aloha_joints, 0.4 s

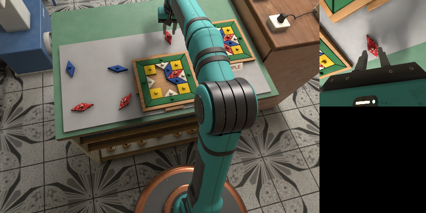R joints 4 20 86 0 74 6, 845 -52 54, 0 0 -100, 17 99 0, 31. Base. Camera 147 191 815, 39 -14 -91, -22 -97 5
[0.066, 0.342, 1.498, 0.000, 1.297, 0.107, 0.29, 0.000, 0.000, 0.000]

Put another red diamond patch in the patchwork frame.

[0.065, 0.349, 1.525, 0.000, 1.263, 0.108, 0.29, 0.000, 0.000, 0.000]
